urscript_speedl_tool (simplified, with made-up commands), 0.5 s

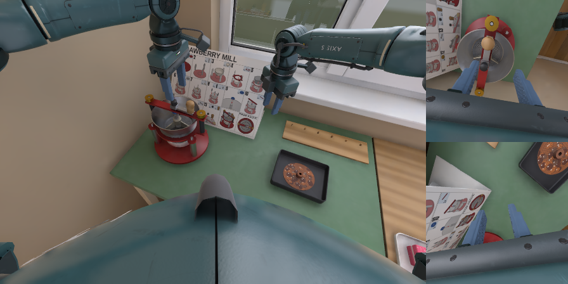R 192 421 471, 0 100 0, 40 0 -92, 38. L -104 325 437, -1 100 0, -39 0 -92, 60. Base. Head 1 53. Camera 623, 0 79 61, 100 0 0

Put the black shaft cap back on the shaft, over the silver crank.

right: speedl(in_tool([0.000, 0.000, 0.000, 0.00, 0.00, 0.00]), a=5)
right: rq_move(166)
left: speedl(in_tool([0.030, 0.021, -0.030, 0.00, 0.00, 0.00]), a=5)
left: rq_move(116)
set_base([0.000, 0.000, 0.000])
set_head([0.00, 0.00])
